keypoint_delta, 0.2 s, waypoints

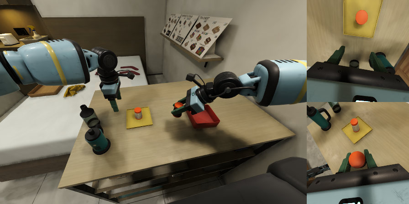R 99 333 323, -65 74 20, 30 1 95, 38. L -174 337 366, 0 100 -1, 9 -1 -100, 77. Base. Camera 468, 0 67 74, 100 0 0

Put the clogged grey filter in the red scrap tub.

R590517521507500538511500507 L555514508491500506507499498 B500500500
